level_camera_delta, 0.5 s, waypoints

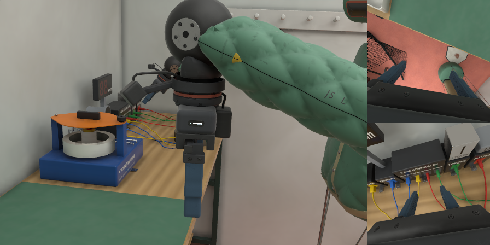R -158 428 1944, -58 80 11, 19 0 98, 55. L 21 240 538, 0 100 0, 4 0 100, 110. Base. Camera 572, 1 26 96, 100 -3 0

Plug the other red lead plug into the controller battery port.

R542459492499499500505 L499501500500500500500 B500500500
